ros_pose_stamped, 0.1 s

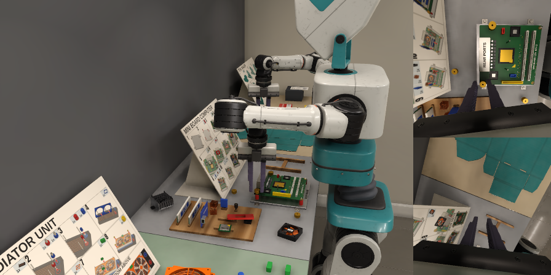R 370 -310 168, 0 0 -100, -97 -23 0, 26. L 318 79 52, 0 0 -100, -99 -15 0, 27. Base. Camera 81 1303 722, 30 -88 -36, -95 -31 -3
right_pose: {position: {x: 0.3698, y: -0.3102, z: 0.1681}, orientation: {x: 0.784, y: -0.621, z: -0.001, w: 0.000}}
right_gripper: {position: 0.0264}
left_pose: {position: {x: 0.3182, y: 0.0790, z: 0.0517}, orientation: {x: -0.758, y: 0.652, z: -0.001, w: 0.002}}
left_gripper: {position: 0.0268}
base: {forward: 0.0000, left: 0.0000, turn_left: 0.000}

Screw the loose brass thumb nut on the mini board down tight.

right_gripper: {position: 0.0260}
left_pose: {position: {x: 0.3183, y: 0.0788, z: 0.0515}, orientation: {x: -0.793, y: 0.609, z: -0.001, w: 0.002}}
